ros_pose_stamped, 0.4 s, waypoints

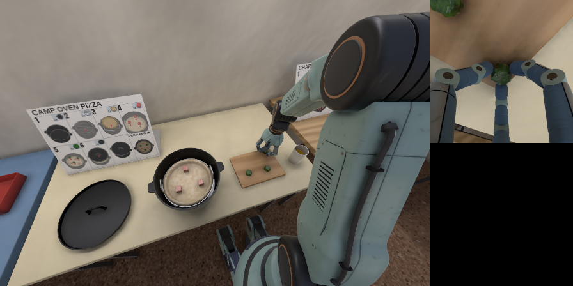R 365 -178 30, 1 0 -100, 100 9 1, 26, tips 0 -21 147, 18 11 147, -18 11 147. Base. Camera 53 187 619, 58 -18 -79, -30 -95 0
pose: {position: {x: 0.3653, y: -0.1782, z: 0.0297}, orientation: {x: 0.674, y: 0.739, z: 0.001, w: 0.004}}
gripper: {position: 0.0259}
thumb: {thumb_x: 0.0000, thumb_y: -0.0209, thumb_z: 0.1468}
index: {index_x: 0.0184, index_y: 0.0106, index_z: 0.1471}
middle: {middle_x: -0.0179, middle_y: 0.0105, middle_z: 0.1470}
base: {forward: 0.0000, left: 0.0000, turn_left: 0.000}

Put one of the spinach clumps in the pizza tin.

pose: {position: {x: 0.3650, y: -0.1781, z: 0.0269}, orientation: {x: 0.674, y: 0.739, z: 0.001, w: 0.005}}
gripper: {position: 0.0084}
thumb: {thumb_x: 0.0000, thumb_y: -0.0151, thumb_z: 0.1444}
index: {index_x: 0.0116, index_y: 0.0061, index_z: 0.1437}
middle: {middle_x: -0.0104, middle_y: 0.0062, middle_z: 0.1437}
